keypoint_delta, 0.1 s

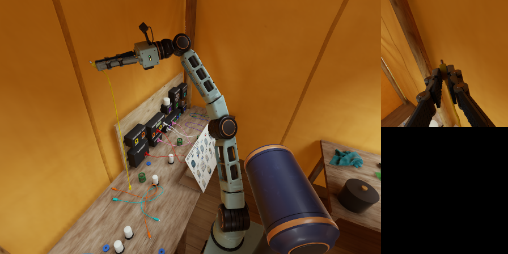R -282 252 646, -91 15 -39, -39 0 92, 12. Base. Camera 1184, 3 61 79, 100 -5 0

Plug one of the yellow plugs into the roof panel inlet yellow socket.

R500500500496500511505500489 B500500500
